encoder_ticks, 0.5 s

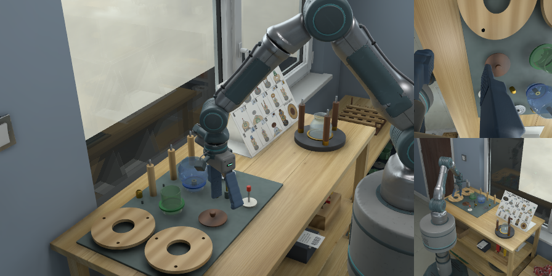R joints -28 32 108 -1 40 138, 495 242 144, 0 -1 -100, 94 -34 1, 80. Torso joints 205. Base. Camera -190 1222 946, 52 -72 -46, -82 -57 -4
1732,2413,3273,2041,2504,3619,80,205,0,0,2048

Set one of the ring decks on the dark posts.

1618,2547,3085,2048,2554,3501,80,205,0,0,2048
